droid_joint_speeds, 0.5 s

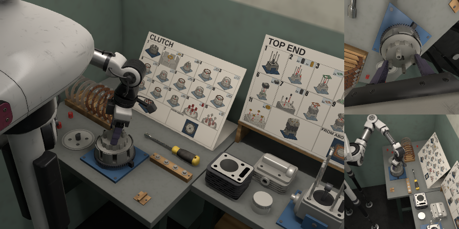R joints -57 105 98 134 -100 -89 -19, 548 -7 908, -15 22 -97, -83 -56 0, 67. Torso joints 651. Base. Camera -182 -522 1643, 74 33 -59, 45 -89 6

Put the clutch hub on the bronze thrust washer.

[0.02, -0.08, 0.13, 0.00, 0.15, 0.05, -0.03, 0.48, 0.000, 0.000, 0.000, 0.000]
